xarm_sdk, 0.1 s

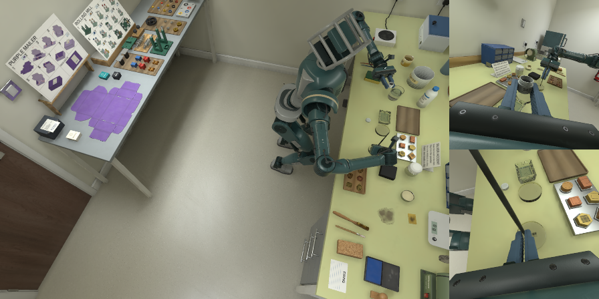R 407 -259 871, 1 70 -72, 100 0 1, 5. L 401 85 975, 43 -90 -6, -90 -43 0, 24. Base. Camera -56 -1132 2184, -22 42 -88, 94 32 -8
right.set_servo_cartesian([407.4, -259.2, 871.1, 179.2, -44.2, 90.4])
right.set_gripper_position(36)
left.set_servo_cartesian([400.7, 85.4, 975.4, -179.2, -86.7, -65.4])
left.set_gripper_position(188)
base.move(0.0, 0.0, 0.0)

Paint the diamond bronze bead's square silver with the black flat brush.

right.set_servo_cartesian([425.5, -258.7, 871.0, 179.4, -44.2, 90.5])
right.set_gripper_position(4)
left.set_servo_cartesian([401.0, 85.3, 975.2, -179.4, -86.7, -65.1])
left.set_gripper_position(1)
base.move(0.1, 0.2, 0.0)
